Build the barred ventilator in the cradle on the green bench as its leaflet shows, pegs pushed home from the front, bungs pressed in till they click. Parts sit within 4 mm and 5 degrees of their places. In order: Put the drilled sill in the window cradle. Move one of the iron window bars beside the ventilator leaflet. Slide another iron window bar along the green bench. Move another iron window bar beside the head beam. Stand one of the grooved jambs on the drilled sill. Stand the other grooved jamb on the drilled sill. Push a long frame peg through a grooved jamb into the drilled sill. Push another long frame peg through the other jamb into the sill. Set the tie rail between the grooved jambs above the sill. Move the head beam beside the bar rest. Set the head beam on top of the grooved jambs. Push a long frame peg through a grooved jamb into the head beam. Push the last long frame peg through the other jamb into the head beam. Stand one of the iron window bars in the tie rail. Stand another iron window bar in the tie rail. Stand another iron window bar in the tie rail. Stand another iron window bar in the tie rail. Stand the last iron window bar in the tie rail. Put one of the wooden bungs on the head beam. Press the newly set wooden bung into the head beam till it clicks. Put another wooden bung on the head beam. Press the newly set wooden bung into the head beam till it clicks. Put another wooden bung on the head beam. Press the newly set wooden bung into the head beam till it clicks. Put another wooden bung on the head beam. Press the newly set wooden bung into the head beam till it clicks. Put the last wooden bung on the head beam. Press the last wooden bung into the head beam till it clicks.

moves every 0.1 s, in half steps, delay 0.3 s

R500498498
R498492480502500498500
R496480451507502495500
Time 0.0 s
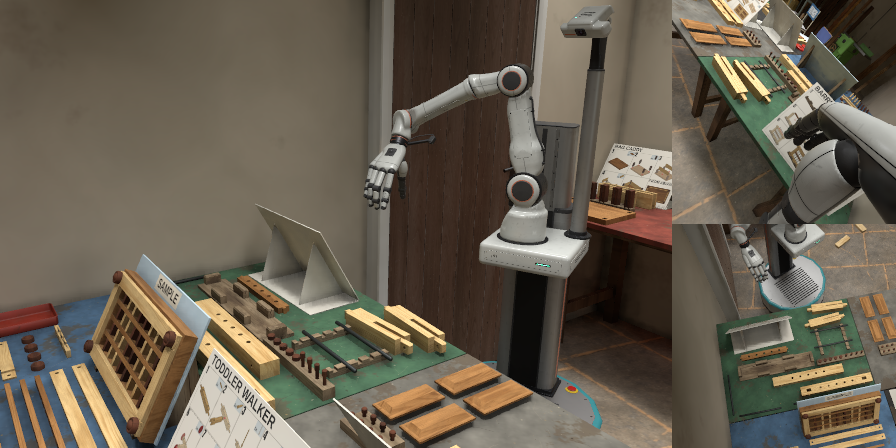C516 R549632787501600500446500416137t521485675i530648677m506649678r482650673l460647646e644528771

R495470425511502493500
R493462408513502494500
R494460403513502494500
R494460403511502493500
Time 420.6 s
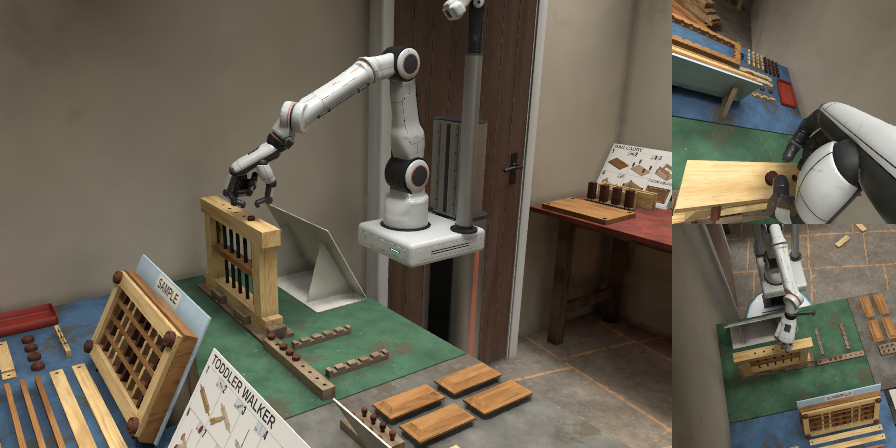C516 R437611688500600501400500495013t524542655i525591656m509562602r486557592l470556582e548514753

R522532400502490504500
R520536402500492504500
R518544405497492506500
R517554409497490508500
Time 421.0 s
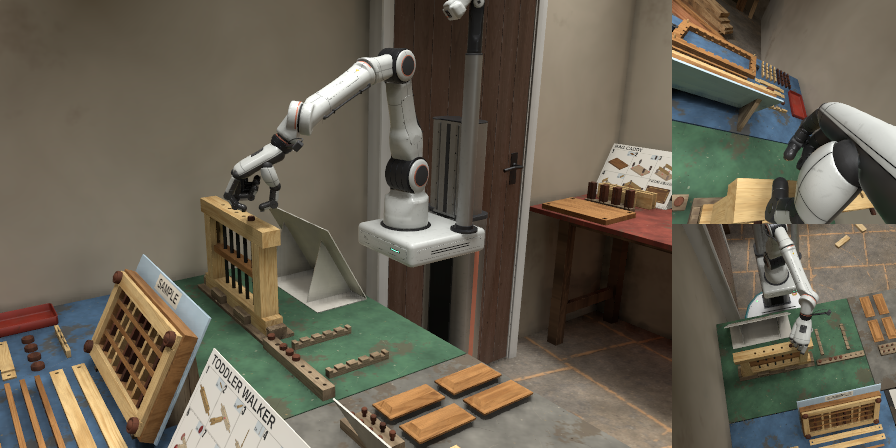C516 R442612668498600503401498488016t524540654i525593656m509562605r486557594l469555585e544515747

R518566420497490508500
R521576430497492508500
R523584442497492508500
R526592455495492507500
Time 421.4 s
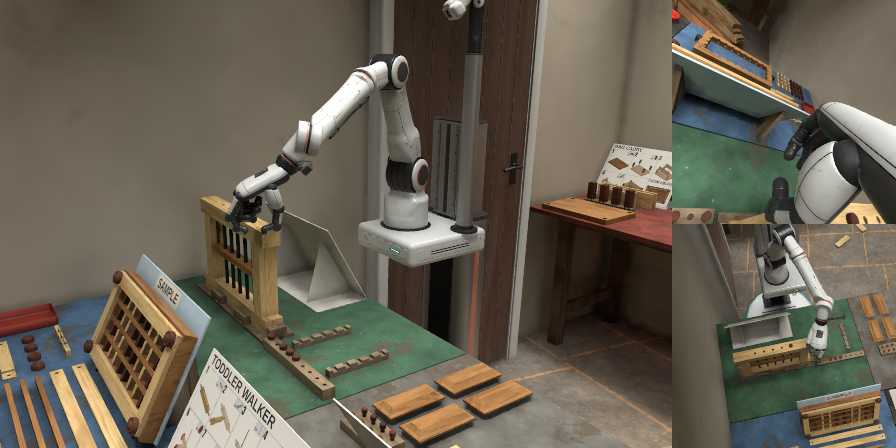C516 R445622647493600504402494481016t524540654i525593656m509562605r486557594l469555585e538519734

R528598471495494505500
R530600484494496503500
R531600494494496499500
R532600500494496497500
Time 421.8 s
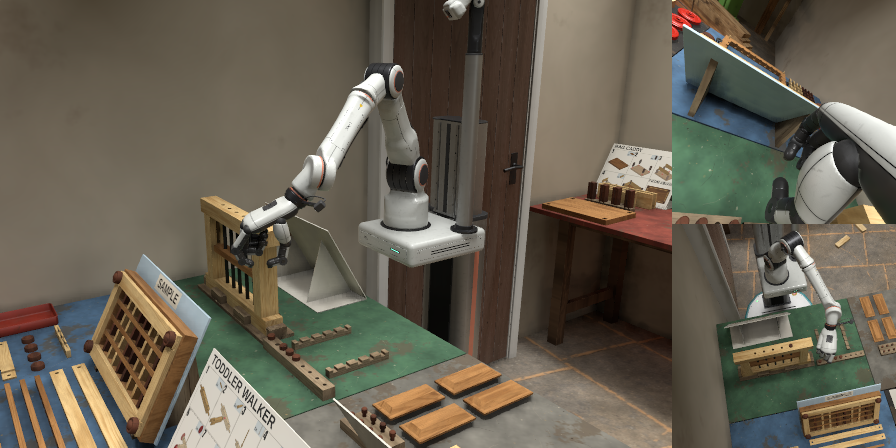C516 R450642635488599503404489476016t524540654i525593656m509562605r486557594l469555585e534525722

R532602502496494498500
R532602502497494496500
R526598501497496496500
R520594500497498496500
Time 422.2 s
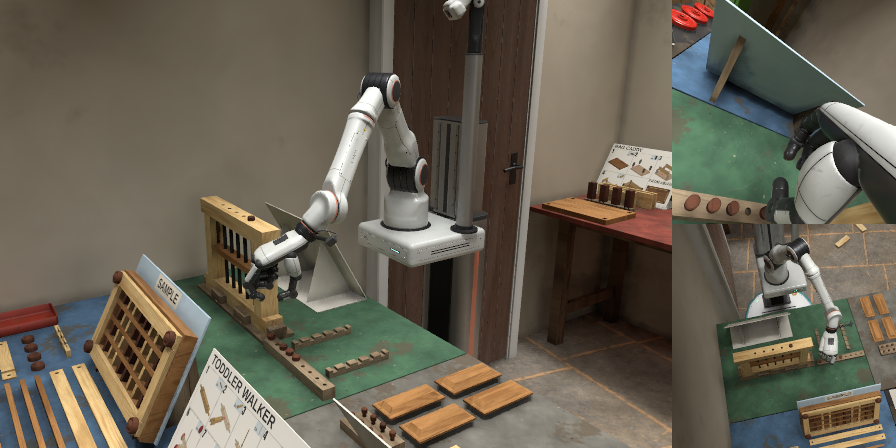C516 R457667632488599500405489472016t524540654i525593656m509562605r486557594l469555585e530533710

R514578502498498498500
R506556503
R502528504
R502508504
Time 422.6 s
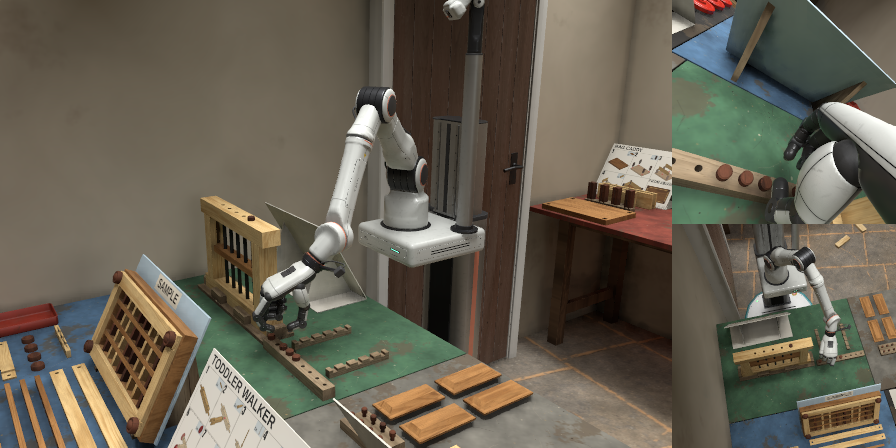C516 R462685632491600499405491470016t524540654i525593656m509562605r486557594l469555585e527540703

hold
hold
R500510502
R500522504498500498500
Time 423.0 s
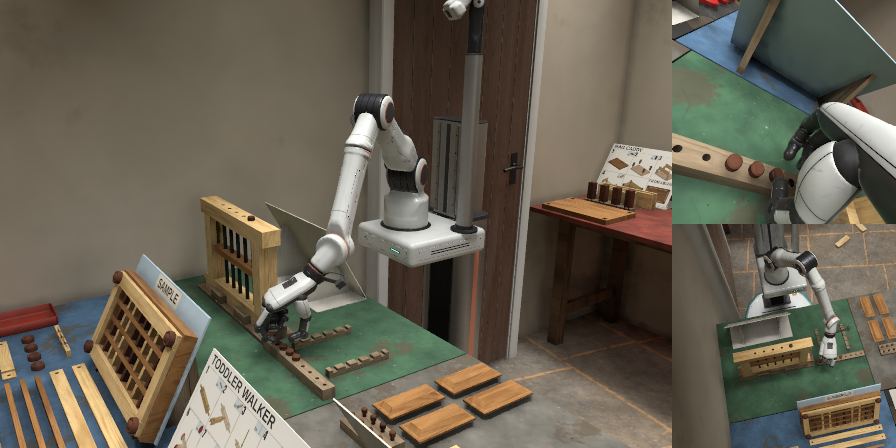C516 R462691632491600498405491470016t524540654i525593656m509562605r486557594l469555585e525545700

R500524504
R500518502
R502510502
hold
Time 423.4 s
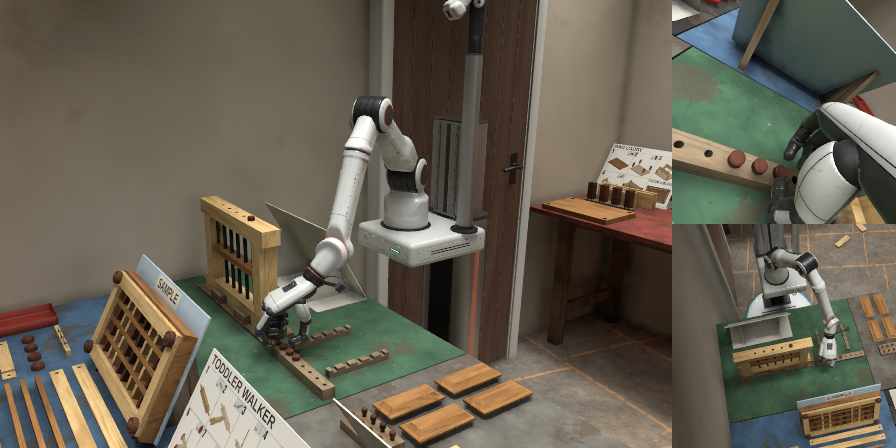C516 R462694632492600498405492470016t524540654i525593656m509562605r486557594l469555585e525546698

Rt500500501
hold
Rt500503501i500498500
Rt500504500i500495500
hold
Rt500503500i500495500
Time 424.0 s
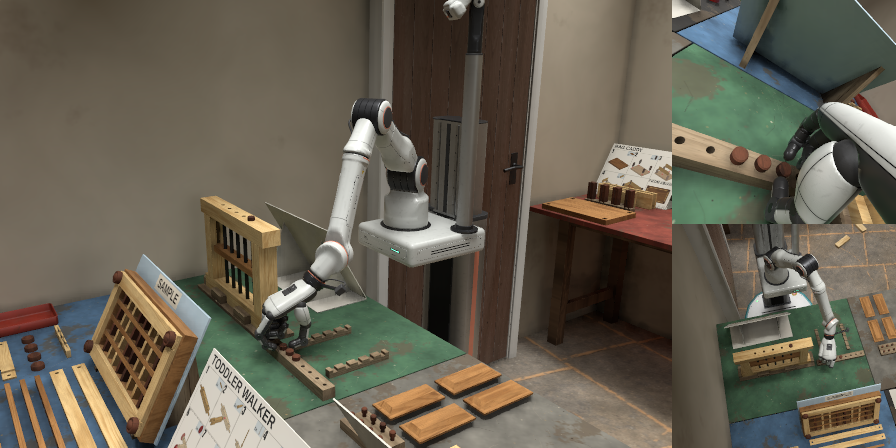C516 R462696632492600498405492470015t524541654i525593656m509562605r486557594l469555585e524548697

Ri501495500
Ri501495500
Rt500503500i500495500
Rt501500500i500499499l501500499
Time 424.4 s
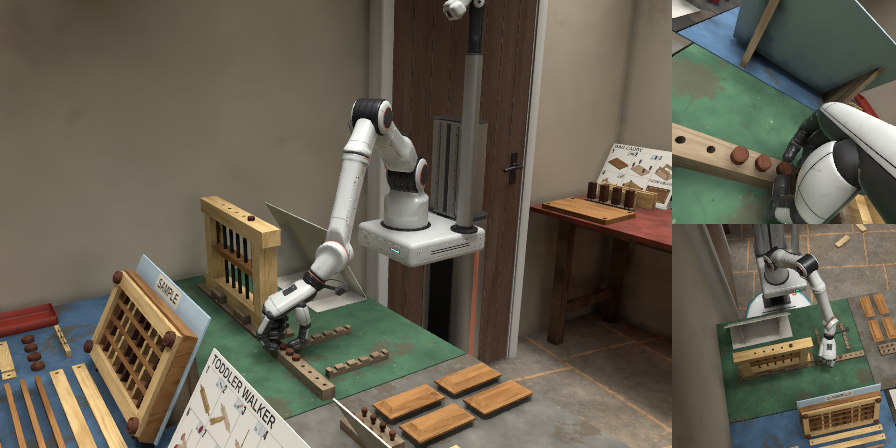C516 R462696632492600498405492470009t524544654i525588657m509562605r486557594l469555585e524548697

Rm500500496r500500497l501501497
R500494502t500502499i500497498r500500496l501500496
R500490502m500500495r500500496l500500496
R500486502i500498500m500500496r500501496l500501497
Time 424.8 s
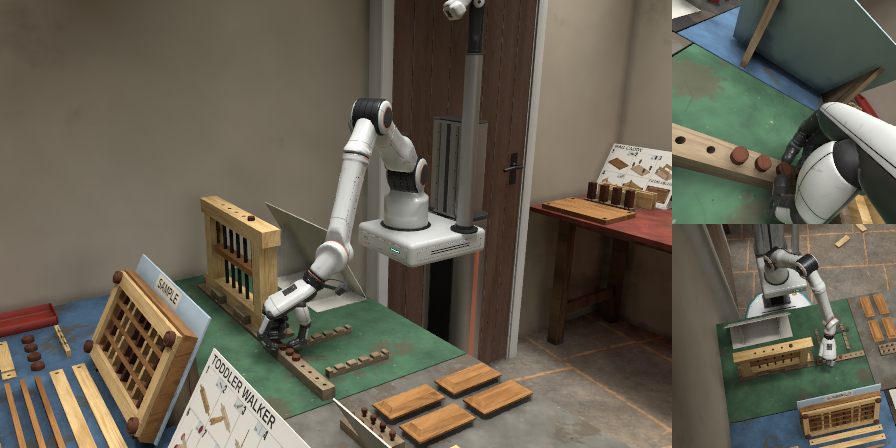C516 R462696632492600498405492470008t524545654i525585657m509562605r486557594l470555584e524548697

R500484502t500503500l500501498
R500480502m500500498r500501498
R500474502
R498452502
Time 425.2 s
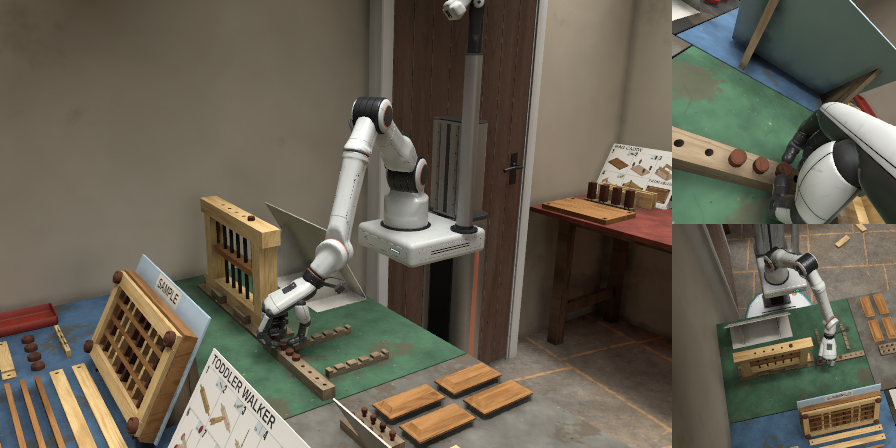C516 R462694632492600498405492470007t524545654i525584657m509562599r486558588l470557579e524547698

R494430499500500502500
R481410494500504504500
R467406490497506506500
R457406491497508508500
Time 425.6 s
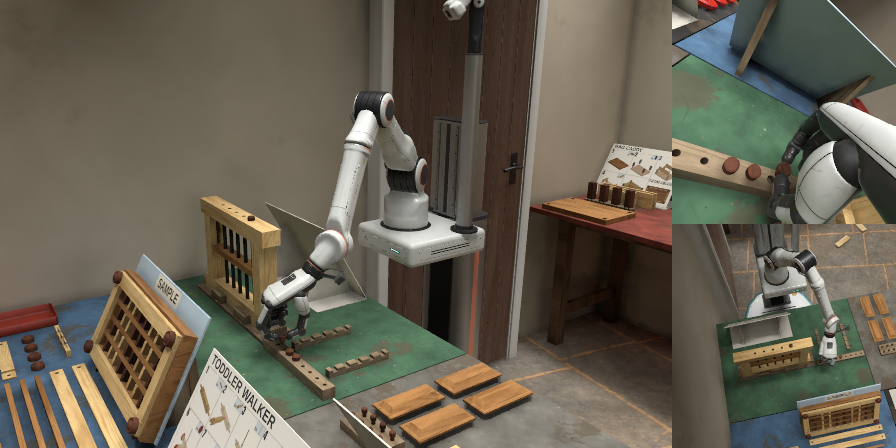C516 R462687631492600497405491470007t524545655i525585657m509562597r486558587l470557579e526543701

R452406496497510510500
R453408506497510508500
R452404514499508506500
R452408526500508504500
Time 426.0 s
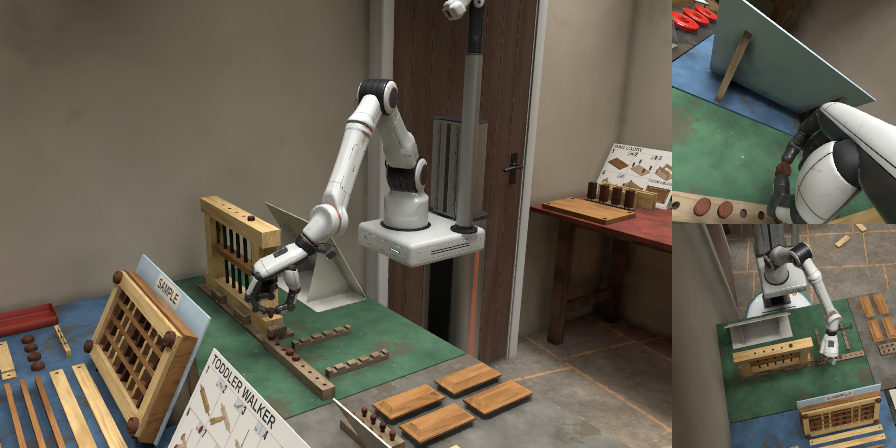C516 R454667629487599496404486475007t524545655i525585657m509562597r486558587l470557579e529535708

R452410532498510504500
R453416543498510502500
R454422551500510500500
R450424560500510500500
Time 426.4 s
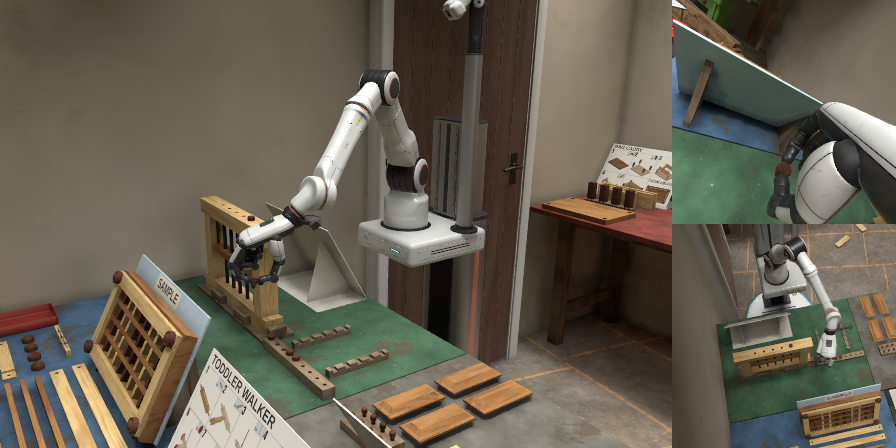C516 R443646633482598495403482482007t524545655i525585657m509562597r486558587l470557579e530529716

R450430566498512500500
R453438575498514498500
R460448582498514496500
R469456593500514496500
